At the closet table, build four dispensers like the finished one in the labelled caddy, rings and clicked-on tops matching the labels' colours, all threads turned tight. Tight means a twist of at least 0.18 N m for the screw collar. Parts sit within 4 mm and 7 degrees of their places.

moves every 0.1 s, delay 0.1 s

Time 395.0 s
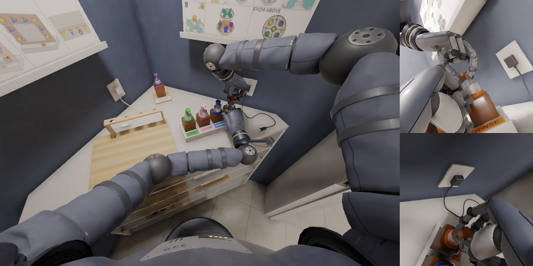C552 R535595375500600500595500532006t515536623i529558625m504557623r490540559l479539554e571528318 L536607367491548587518587454000t521456580i517450625m506456574r490459566l478461560e465602297

R501499506i491479490l500501498 Li505520491
R501498505t506540475i492477489 Li505521490
R501497505i492476488r499501498l500501499
R501496505
R501494505
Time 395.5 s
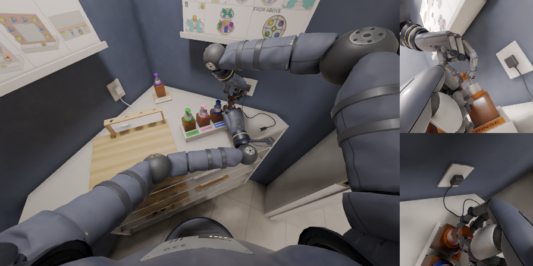C552 R535595375500600500595500532007t516537622i528559625m504558624r490542556l478541552e571528318 L535607366491548587518587454000t521456580i517451625m506456574r490459566l478461560e465602296

R501493506 Li505521490
hold
R501492505 Li506522489
R501491505
R501490505
hold
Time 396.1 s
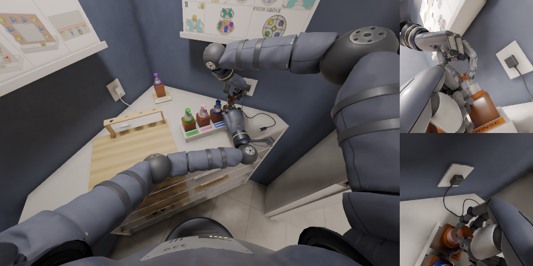C552 R535594375500600499595500532007t516537622i528559625m504558624r490542556l478541551e571528317 L535607366491548587518587454000t521456580i517451625m506456574r490459566l478461560e465601296

R501492505
R501500504t506535479i491476489m501481489r500502499l500501499
Rt505531483i491478490m501483490 Li506522489
Ri491477490
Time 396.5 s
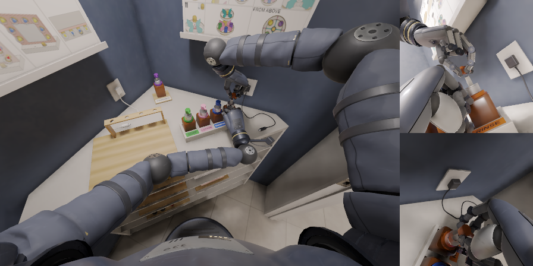C552 R535591376500600500595500532006t516539621i528562626m504558624r490543556l478542551e571526317 L535607367491548587518587454000t521456580i517451625m506456574r490459566l478461560e465602297

Rt500528486i494472488m500488494
Rt495524488i502467486m501515511
Rt494524487i502466485m501520513
Rt498525486i495468486m501513508 L495513506
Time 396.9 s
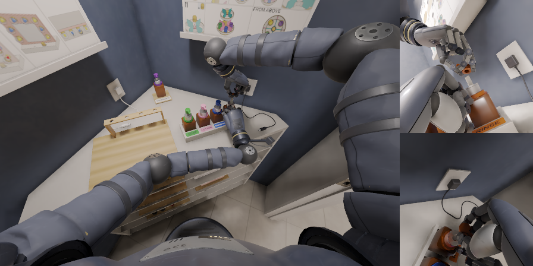C552 R535591376500600500595500532000t518541621i527567627m505544617r490544555l478542550e571526317 L535607367491548587518587454000t521456580i517451625m506456574r490459566l478461560e465602297

Ri492470487m501509505 L496507505i506523488
Rt501528486i490467487m501503505 L498502503
R500500502t500525488i490468487m501505506 L500499499
R500498501i493464485m501509507 L502497495
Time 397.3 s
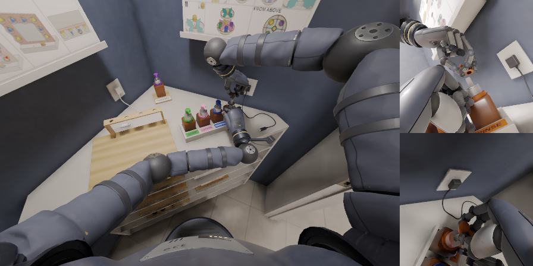C552 R535591375500600500595500532000t518541621i526568627m505544618r490544555l478542550e571526316 L535605366490549586518586453000t521456580i518457623m506456574r490459566l478461560e465601296

Rt499527485i492467486m501510506 L502495492i504515492
R501498500 L502488484i498492504e499497502
L499486475i499493504
R500499499502499500500 L489488471i498489504
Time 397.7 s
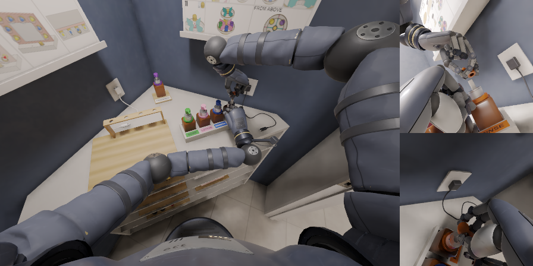C552 R536590375500600500595500532000t516542622i528567627m505545619r490544555l478542550e571526316 L536602360490551586518586452000t521457580i519461621m506456574r490459566l478461560e464601296

R500500499504497501500t500526486i491466486m501510507 L476492471i499494503
R499500499506494502500 L465495473
R499500498508491502500 L461497476i500498501
R500500497510490502500e518492492 L465498480e468518488
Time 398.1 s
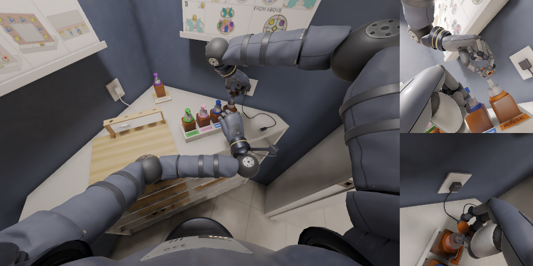C552 R535590375498600507593499538000t516542622i529567628m505545620r490544555l478542550e576524314 L525599348490551585518585451000t521456580i518454624m506456574r490459566l478461560e452605295

R501500497511489503500 L475499486e478521482
R501500497512488504500m501511506 L485500492e488515485
R501501497512487504500 L494500497i499499500e495506494
R501501498512487503500
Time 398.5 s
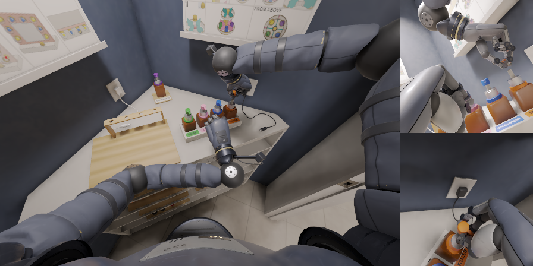C552 R535590375491597523585495553000t516542621i529567628m505546620r490544555l478542550e586522310 L516599343490551585518585451000t521456580i518453624m506456574r490459566l478461560e446612290

R501501498512488503500t501526486i489465485m501509506
R501501498512488504500
R501501497512488504500t501527485i488464484m501508505
R501502498512488504500t502528484m501507504
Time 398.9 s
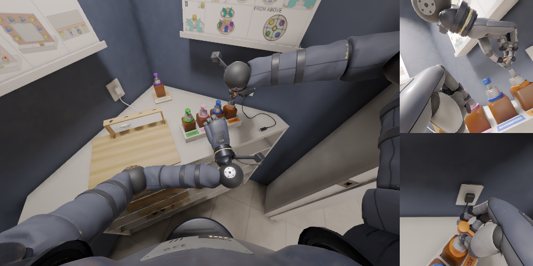C552 R535590374481591537574489566000t516543621i530567628m505547621r490544555l478542550e595524306 L516599343489551586518586452000t521456580i518454624m506456574r490459566l478461560e446612290

R501503498512488503500t502528484m501505503
R501503498512488503500t504527484m501502501
R501504498511489503500t505529484i484461483m500496500
R501505498510490503500t506528484i484461482m500494499
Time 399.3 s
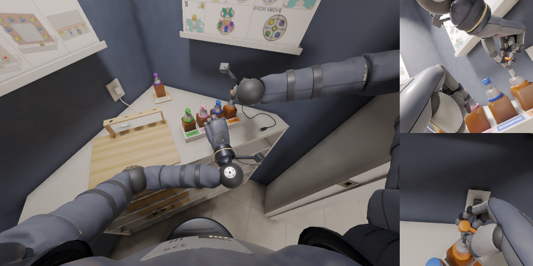C552 R535591374469582548562479575000t514547620i533566627m505550623r490544555l478542550e604529302 L516599343489551586518586452000t521456580i518454624m506456574r490459566l478461560e446611290

R501506499508492503500t507531480i483458480m500492497
R501508500504495502500t508533477i483458478m500492496
R500507500501498500500t508534477i483456478m500491496
R500507500t509534477
